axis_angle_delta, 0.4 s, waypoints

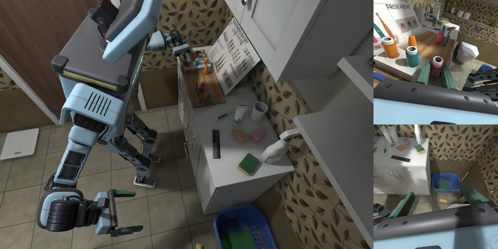R 240 -516 254, 75 26 -61, 47 -86 21, 110. L 296 460 65, 54 -77 -34, -82 -57 -1, 27. Base. Camera 416 -622 974, -6 54 -84, 99 13 1

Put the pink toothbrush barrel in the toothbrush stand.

right position: 0.0 0.1 0.0
left position: 0.0 0.1 0.0; rotation: 0.92 -0.38 0.06 0.1; gripper: 0.0
base: 0.0 0.0 0.0
